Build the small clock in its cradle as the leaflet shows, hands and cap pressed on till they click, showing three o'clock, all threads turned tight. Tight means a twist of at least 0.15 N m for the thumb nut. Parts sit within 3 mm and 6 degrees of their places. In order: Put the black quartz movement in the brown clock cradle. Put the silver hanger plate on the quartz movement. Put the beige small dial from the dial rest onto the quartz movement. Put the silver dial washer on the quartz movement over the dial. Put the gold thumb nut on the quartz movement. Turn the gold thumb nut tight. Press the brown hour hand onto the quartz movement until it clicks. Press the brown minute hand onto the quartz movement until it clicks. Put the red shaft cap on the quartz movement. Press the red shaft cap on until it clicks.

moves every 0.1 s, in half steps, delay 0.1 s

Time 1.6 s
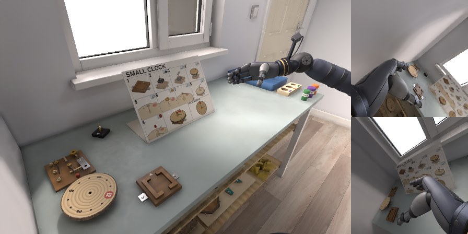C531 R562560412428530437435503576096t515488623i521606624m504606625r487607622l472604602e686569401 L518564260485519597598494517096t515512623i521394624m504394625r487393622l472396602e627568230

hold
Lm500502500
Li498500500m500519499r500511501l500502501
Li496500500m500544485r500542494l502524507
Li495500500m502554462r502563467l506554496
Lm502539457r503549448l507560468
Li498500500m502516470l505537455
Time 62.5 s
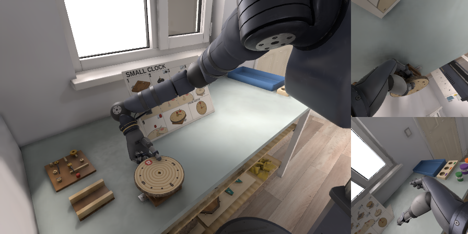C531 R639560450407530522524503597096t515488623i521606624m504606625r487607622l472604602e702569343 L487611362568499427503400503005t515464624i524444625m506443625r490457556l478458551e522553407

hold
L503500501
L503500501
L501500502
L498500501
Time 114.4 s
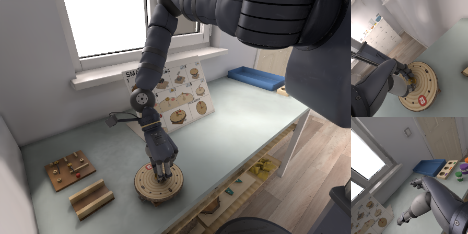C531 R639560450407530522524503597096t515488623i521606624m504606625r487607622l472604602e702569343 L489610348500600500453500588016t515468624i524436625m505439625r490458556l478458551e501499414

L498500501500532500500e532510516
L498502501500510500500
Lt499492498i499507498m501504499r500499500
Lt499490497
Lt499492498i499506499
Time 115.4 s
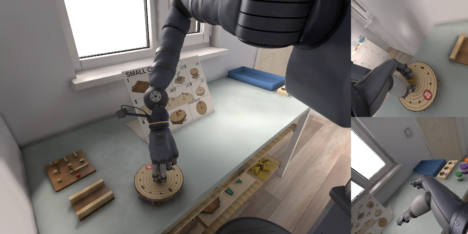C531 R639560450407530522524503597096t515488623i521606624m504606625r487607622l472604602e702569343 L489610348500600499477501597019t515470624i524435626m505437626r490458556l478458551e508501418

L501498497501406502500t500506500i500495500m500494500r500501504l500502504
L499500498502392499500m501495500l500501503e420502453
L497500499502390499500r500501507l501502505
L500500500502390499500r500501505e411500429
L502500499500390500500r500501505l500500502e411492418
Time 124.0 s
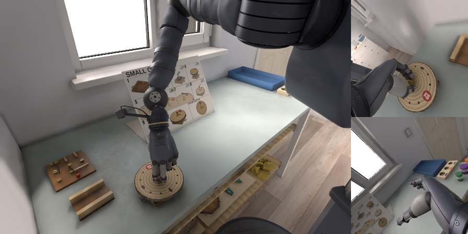C531 R639559450407530522524503597096t515488623i521606624m504606625r487607622l472604602e702569343 L488610348499600500479500598016t514470624i524440625m506438625r490458556l478458551e507500417

hold
Li499505499
L501500502
hold
hold
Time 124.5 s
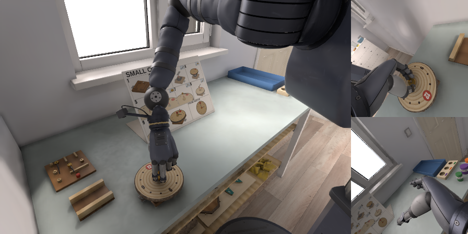C531 R639560450407530522524503597096t515488623i521606624m504606625r487607622l472604602e702569343 L488610348499600499480500598016t514470624i524440625m506438625r490457556l478458551e507500417

Lt500496499i499503499m500502499
Lt500501500i500500499m500501500
L501498502500490500500t500502500i500498500m500499500
L501496502500476500500t500503500i500497500m500497500
L500498500500442500500t500504500i500496500m500496500
L499500498500408500500t500505500i500492500m500494500r500501502l500501501e446514471
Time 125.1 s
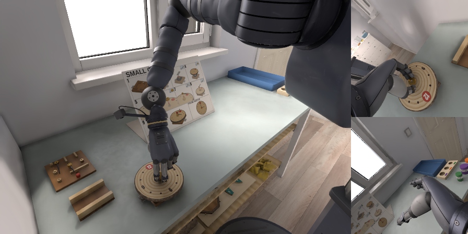C531 R639560450407530522524503597096t515488623i521606624m504606625r487607622l472604602e702569343 L489610348499600499466500594022t514473624i524437625m506435625r490457556l478458551e507500417

L499500498502392499500r500504504l500502505
L499500498502388499500t501502500r500501505l500501504e411500440
L499500498502388499500r500501503l501502504
L501500497502390499500r500499504l501501504e412494420
L501500497500390500500l501501504
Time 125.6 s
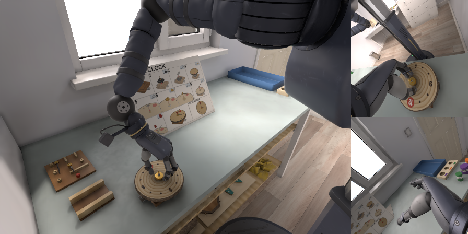C531 R639560450407530522524503597096t515488623i521606624m504606625r487607622l472604602e702569343 L489610348500600499401500510032t515477624i524429625m506430625r490459562l479461556e483502401

L501500497500390500500r500499503e427492410
L500500500502390499500r500500502
L502500499502390499500e442486404
L502498499501392502500r500501501
L502500499501392502500t500497500i500504500m500504500r500501501
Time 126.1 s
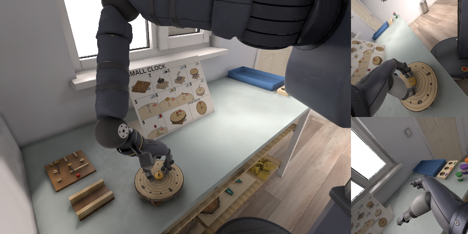C531 R639559450407530522524503597096t515488623i521606624m504606625r487607622l472604602e702569343 L489610348501600500434501425033t515477624i524429625m506430625r490459565l479461559e469500381

L499500498501390502500t500496500i500505500e465484391
L497498499501390502500i500505500m500504500e471476372
L500502500500392500500t500497500i500505500m500504500e482486368
L504506500500400500500t500497500i500505500m500504500e489502393
L504504500500438500500t500497500i500505500m500504500
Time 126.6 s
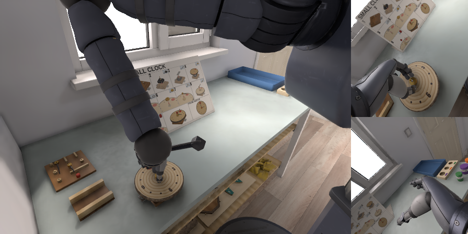C531 R639560450407530522524503597096t515488623i521606624m504606625r487607622l472604602e702569343 L489610348500600500531500405022t515473624i524436625m506436625r490460566l479461559e461495350

L500500500500478500500t500497500i500506500m501500500
Lt500496500i499501500
L498502501500508500500t500497499i499502499m500502499
L498502501501546502500t501492498i499504499m500505499r500500498l500499499
L498500501501586502500i499504499m500504499r500500497l501500497
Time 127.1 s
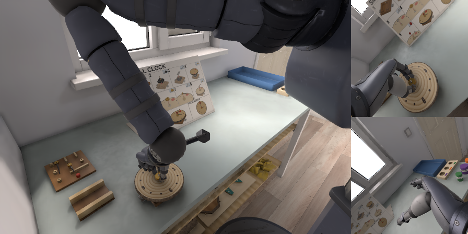C531 R639560450407530522524503597096t515488623i521606624m504606625r487607622l472604602e702570343 L489610348501600501543500410018t515471624i524439626m506437625r490460566l479461559e460497343

L498500501500604500500t500492498i499504499l501500497
L500500500500608500500t499490497i499505498m500504498r500500497l501500497
L498500501500608500500t499489497i499506498r500500497
L498500501500608500500t499488496m499505498l500500498
L498500501500608500500t499487496r499500497l500500498
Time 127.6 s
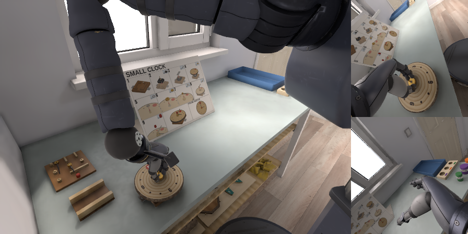C531 R639560450407530522524503597096t515488623i521606624m504606625r487607622l472604602e702570343 L489610348500600501449501414016t516470624i524440626m507438625r491460561l479461555e462491354

L496500501498608501500i499508497m500506498l500500498e524500591
L496502501498608501500t498488497m500506498r500499497l500499498
L499502503499608498500
L499500503499608498500
L499502503500608500500r499499499l500499499e577524631
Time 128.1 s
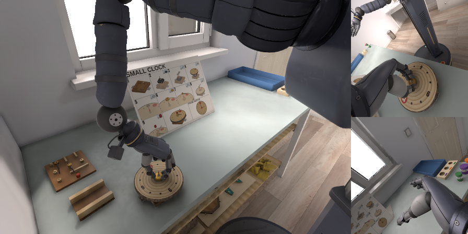C531 R639560450407530522524503597096t515488623i521606624m504606625r487607622l472604602e702570343 L489610348500600500400500497015t516469624i524440625m506438625r490459557l479460552e469490378

L500502504500608500500t498491497i499506498m500505498e599534638
L500502506500608500500t498496499i499504499m500504499r500499500l500499500e618538631
L502502506500608500500r500499502l500500502e625540611
L501502504499604498500
L501502502497584499500
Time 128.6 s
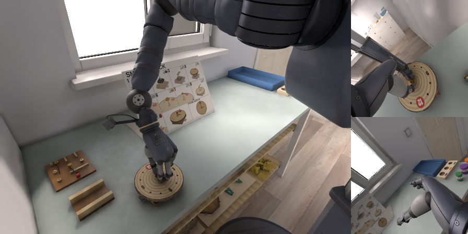C531 R639560450407530522524503597096t515488623i521606624m504606625r487607622l472604602e702569343 L489610348500600500445500583016t515469624i524440626m506437626r490458558l478459553e495498411

L501502502500562500500e554512529
L501502502500534500500t498494498r500501501
Lt498493498
Lm500505498
L501502502500500500500r500500499
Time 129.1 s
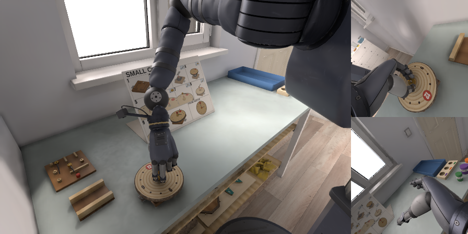C531 R639560450407530522524503597096t515488623i521606624m504606625r487607622l472604602e702569343 L488610348500600499480501598016t515469624i524440626m506437626r490459559l478459553e508501418

Lt499495499i499504499m500504499
L503500501t500498500i500501500m500501500r500499500
L503500501500498500500t500501500i500499500m500499500r500500501
L501498502500490500500t500502500i500498500m500498500
L500498500500476500500t500503500i500497500m500497500
L500498500500440500500t500505500i500496500m500496500e468506484
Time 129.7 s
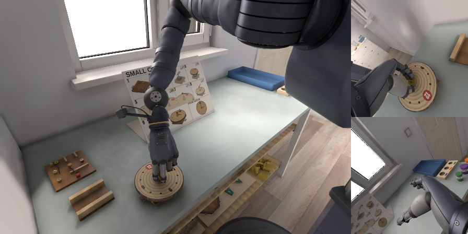C531 R639560450407530522524503597096t515488623i521606624m504606625r487607622l472604602e702569343 L489610348500600499477501597019t515471624i524438626m506435626r490458559l478459553e508501418

L500498500500406500500t500505500i500491499m500494499r500500502l500500502
L499500498500392500500r500501504l500500503e423506454
L497500497500390500500i500496500r500501505l501502505
L499500498502390499500r500501503l501502503e408500428
L502500499503390501500t500501500r500500502l501501503
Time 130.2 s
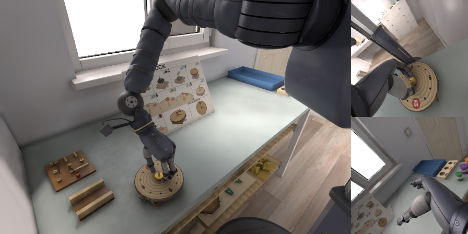C531 R639560450407530522524503597096t515488623i521606624m504606625r487607622l472604602e702569343 L489610348500600499408501540032t515476624i524429625m506429625r490460564l479460558e488502405

L499500498501390502500e417492412
L499500498500390500500r500500501l500500501
L502500499502390499500
L502500499503390501500e443486406
L502500499501392502500
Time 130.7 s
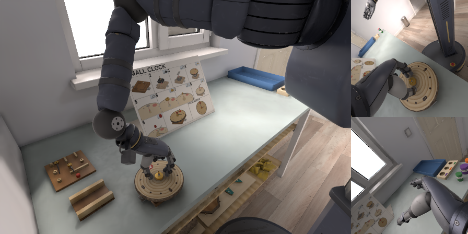C531 R639560450407530522524503597096t515488623i521606624m504606625r487607622l472604602e702569343 L489610348501600500414500449033t515477624i524429626m506429625r490460566l479461560e472501387

L502500499500392500500t500497500i500505499m500504500
L499498498500390500500t500496500i500506499e466482393
L497498499501390502500i500505500m500504500e470474370
L500502500501392502500t500497500i500503500m500505500e480484369
L504506500500400500500t500497500i500504500e490506395
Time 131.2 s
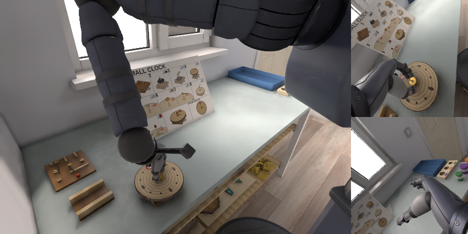C531 R639560450407530522524503597096t515488623i521606624m504606625r487607622l472604602e702569343 L488609348500600500502500400025t515474624i524435625m506433625r490460566l479461560e462496357

L504504500500438500500t500497500i500504500m500505500
L500502500500478500500t500497500i500504500m500505500
Lt500496500i499499500m500499500
L498500501500508500500t500496499i499501499m500501499
L498500501501546502500t501490497i499503499m500503498r500500497l500500498
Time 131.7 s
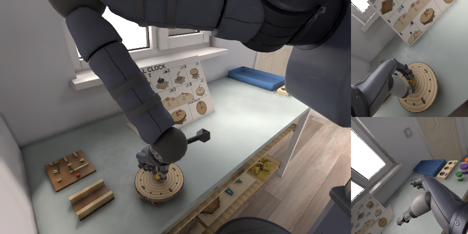C531 R639560450407530522524503597096t515488623i521606624m504606625r487607622l472604602e702569343 L489610348501600501549500413019t515472624i524438625m506438625r490460566l479461560e460497344

L498502501501586502500t501489497i499506499m499506498l501500497
L500500500500604500500t500491498i499505499m500505499r500500497
L498500501500608500500t500490497m500505498r500500497l501499497
L498502501500608500500t500489497i499505498r500500497
L500502500498608501500t499495498i500502499m500502499r500500497l500500498
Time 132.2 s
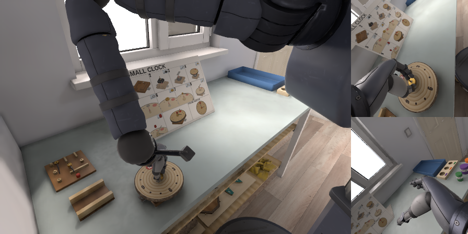C531 R639560450407530522524503597096t515488623i521606624m504606625r487607622l472604602e702569343 L489610348500600501467501405016t516469624i523439625m506439625r490460561l479460556e462491355

L500500500498608501500t498496499m500501500r500499498l500499498
L498500501499608498500l500499499
L498502501499606498500r500499500
L498502501500606500500
L498500501500606500500e558516619
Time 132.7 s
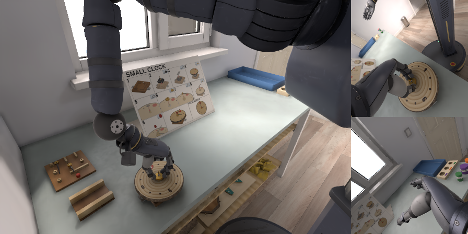C531 R639560450407530522524503597096t515488623i521606624m504606625r487607622l472604602e702569343 L489610348500600500405500468016t516469624i524438625m506438625r490459559l479459554e467490372

L498502501498606501500e577524631
L501502502498608501500t497496499i499504499m500503499r499500501l500501501e597532632
L501502502500608500500e616542627
L501504502500606500500e623538610
L498504501498602501500e609532579
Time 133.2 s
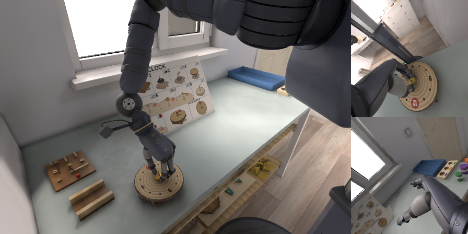C531 R639560450407530522524503597096t515488623i521606624m504606625r487607622l472604602e702569343 L489610348500600500429500571015t515468623i523437625m506439625r490459560l478460555e496498411

L498502501498584501500
L496502500500562500500e551510528
L496504500500534500500
Li500506498
hold
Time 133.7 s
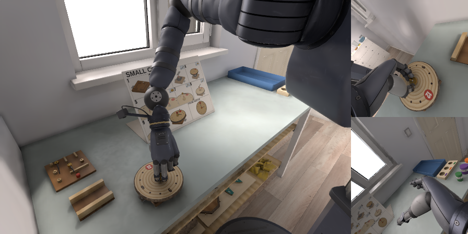C531 R639560450407530522524503597096t515488623i521606624m504606625r487607622l472604602e702569343 L489610348500600499479501598013t514468623i523437625m506441624r490459560l478460555e508500418

hold
L494502500t499499500i499503500
L494500500501498502500t500499500i500499500
L494500500501490502500t500501500i500498500m500498500
L496500500501474502500t500503500i500497500m500497500
L495498498501440502500t500505500i500496500m500496500e471508485
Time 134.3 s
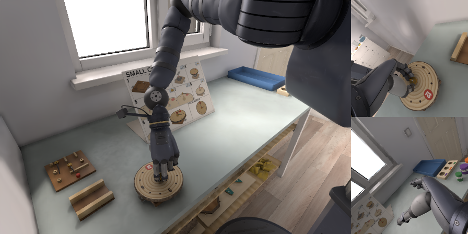C531 R639560450407530522524503597096t515488623i521606624m504606625r487607622l472604602e702569343 L489610348500600500472500596017t514469623i524435625m506439624r490459560l478460555e508501418

L497498499500406500500t500507500i500495500m500492500r500500501l500500501e444510470
L499500498500390500500t501506501i500496500m500492501r500501503l501501502e423508454
L499500498500388500500r500501504l501501503e414504443
L500500500500388500500e408498428
L500500500500388500500t500501500i500499500r500500502l500500502
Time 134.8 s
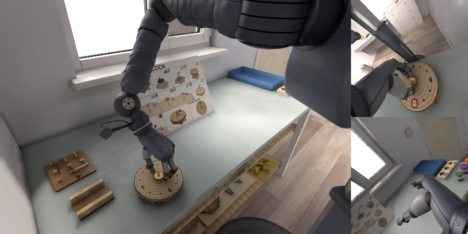C531 R639559450407530522524503597096t515488623i521606624m504606625r487607622l472604602e702569343 L489610348500600499405501531031t515476624i524430625m506430625r490460564l479461558e488502405

L499500498503388501500r500500502e418492413
L500498500503390501500l500500501
L502500499502390499500e434488405
L502500499500390500500
L502500499500390500500
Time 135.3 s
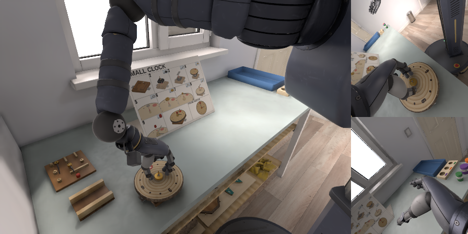C531 R639560450407530522524503597096t515488623i521606624m504606625r487607622l472604602e702569343 L489610348501600500426500432032t515477624i524429625m506430625r490460566l478461559e469500381

L502500499501392502500t500496500i500504500m501504500
L500498500501392502500t500495500i500505500m501505500e465482391
L497498499501390502500i500505500m500505500e469472368
L500502500501390502500t500496500i500505500m500505500e479484367
L504506499500400500500t500496500i500505500m500505500e490506395
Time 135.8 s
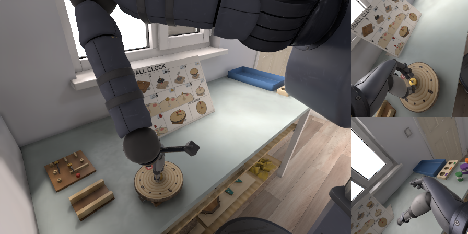C531 R639560450407530522524503597096t515488623i521606624m504606625r487607622l472604602e702569343 L488610348500600500522500403021t515472624i524435625m506436625r490460566l478461559e461495350

L504506500500438500500t500496500i500505500m500505500
Lt500502500i500505500m500501500
Li500505500
L497502499500508500500i500505500
L497500499500546500500t501497500i499501500m500501500
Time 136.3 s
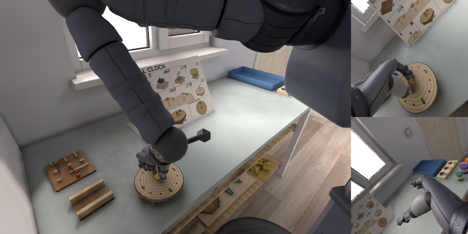C531 R639560450407530522524503597096t515488623i521606624m504606625r487607622l472604602e702569343 L489610348500600501548500412018t514473624i524442626m507438626r490460566l478461559e460497343

L499500498500586500500t501491499i499502499m500504499r500500499
L499500498500606500500t501486497i498505498m499506498r500500497l501499498
L497500499500610500500t499484495i499508497m499507497
L496502500500610500500t496486495r500500497l501499497
L496502500500608500500t493493498i499504499m501503499r500500497
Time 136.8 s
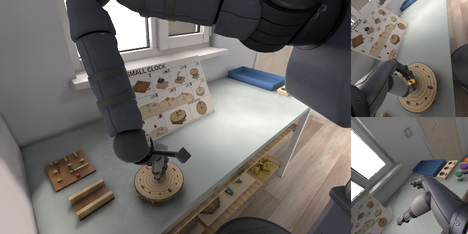C531 R639560450407530522524503597096t515488623i521606624m504606625r487607622l472604602e702569343 L489610348501600501468501405011t519468624i524443625m505440625r490460563l479460557e461492352

L496504500498608501500t497498500i499501500m501501500l500500498
L494506500501610502500t497497499i499501499r500499498l500500498e522500588
L494506502500612500500t497495499i500502499m500503499r500499498l500499498
L496506501500610500500e540508600
L494506502500610500500t496494498i500504499m500504498r500499498l500499499
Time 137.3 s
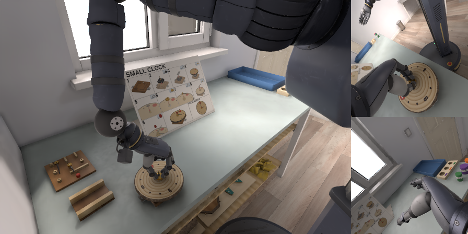C531 R639560450407530522524503597096t515488623i521606624m504606625r487607622l472604602e702569343 L489609348500600500403500477007t521464623i523444625m506440625r490459560l478459554e467490373

L495508504500610500500e577530631
L497508503500610500500t495492497i499504498m500505497r500499498l500500498e601540642
L497508503500610500500e614546626
L497508503500610500500e619542605
L497508503500608500500r500499499l500499499e612532582
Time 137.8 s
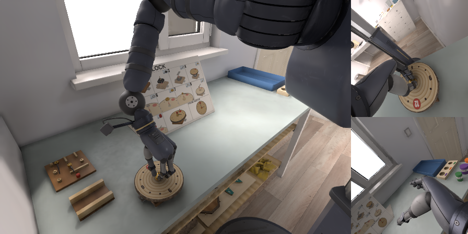C531 R639560450407530522524503597096t515488623i521606624m504606625r487607622l472604602e702569343 L489609348500600500435500576007t525464623i523443624m506440624r490458557l478459552e495498411

L497508503500590500500e578520548
L495508504499566498500e552510530
L495506504499536498500e529508515
L493506505500514500500
hold
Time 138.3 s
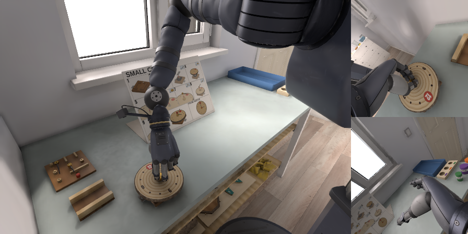C531 R639560450407530522524503597096t515488623i521606624m504606625r487607622l472604602e702569343 L489609348500600499478501598005t529463622i523443624m505442624r490457556l478458551e507500418

hold
L495504504t491495499i499505499m501503499
L495500504t491499500i500501500m501500500r500501501l500501501
Lt490508502i500493501m501493501r500501504l501502505
Lt491515502i501487500m501488501r500501506
L497500503500494500500t487515502i501487500m501488501r500501504
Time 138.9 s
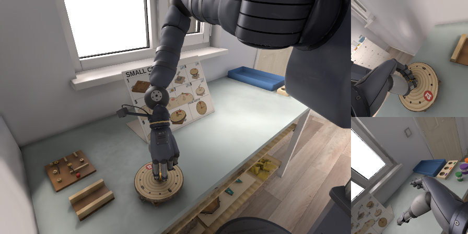C531 R639560450407530522524503597096t515488623i521606624m504606625r487607622l472604602e702569343 L489609348500600499479501598011t523466623i523440625m506440624r490458559l478460554e508500418

L498502501500480500500i500490501m501491501l500500502
L499504498500458500500t496503500i500497500m500498500r500500502l500500502
L499506498502440499500e464510484
L500504500502434499500i500501500r500500502l500500502e449506472
L500502500500432500500r500500502
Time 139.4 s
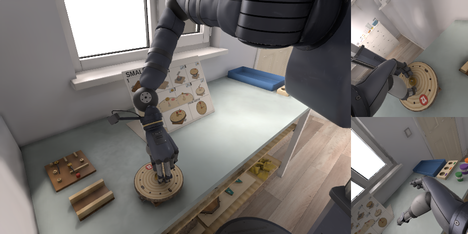C531 R639560450407530522524503597096t515488623i521606624m504606625r487607622l472604602e702569343 L489610348500600500446500584033t515477624i524429625m506429625r490459564l478460558e505502416

L499500498500430500500e447502467
L500500500502430499500r500501501l501501501
L500500500502432499500r500501501e443500455
L499502498500432500500
L500500500500432500500e443494447
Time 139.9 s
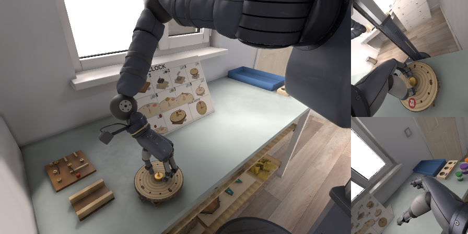C531 R639560450407530522524503597096t515488623i521606624m504606625r487607622l472604602e702570343 L489610348500600499404500526033t515478624i524429625m506429625r490460566l479461559e487503404

L500500500500432500500
L500500500502432499500
L501500497502432499500t500496500i500504500m500503500
L502502499500430500500m500504500e455492438
L500504500500436500500t500496500i500505500m500504500
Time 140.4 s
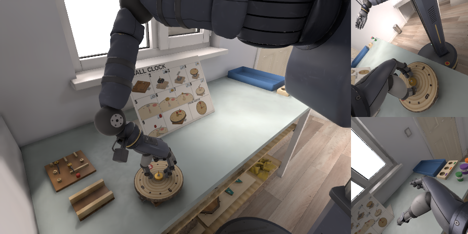C531 R639560450407530522524503597096t515488623i521606624m504606625r487607622l472604602e702569343 L489610348501600500405501468030t515476624i524431625m506431625r490460566l479461560e476502393

L500504500500462500500t500496500i500505500m500504500
L502502499500488500500i500504500m500504500
Lt500497500i500505500m500504500
L500500500501504502500t500501500i500505500m500504500
L500500500501526502500i500501500m500504500
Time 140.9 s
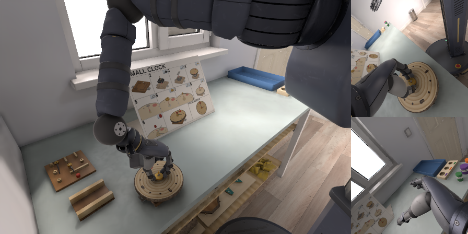C531 R639560450407530522524503597096t515488623i521606624m504606625r487607622l472604602e702569343 L489611348501600500416500446020t515472624i524438626m506437625r490460566l479461560e471501384

L500500500500548500500i500499500m500502500
L500500500500560500500t501490498i499506498m500503498r500500499l500500499
L500500500500560500500t501482495i498510497m500506497r500500497l500500497
L500500500500560500500t501482495m500507497l501500497e537502546
L499500498500560500500t500481494i498511496m500508497r500500497
